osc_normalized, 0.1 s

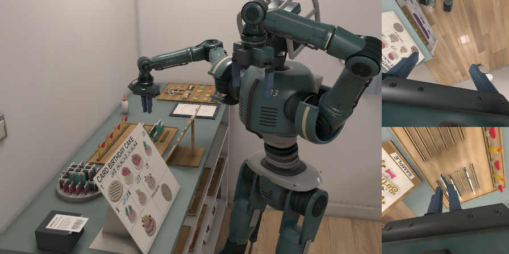R 148 -638 173, -1 0 -100, 42 -91 0, 13. L 314 161 540, 0 0 -100, 0 100 0, 110. Base. Camera 1218 1054 1001, -56 -72 -42, -79 62 -1

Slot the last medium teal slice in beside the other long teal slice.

[-0.121, -0.045, -0.058, 0.002, -0.005, 0.096, 0.76, 0.000, 0.000, 0.000, 0.000, 0.000, 0.000, -1.00, 0.000, 0.000, 0.000]
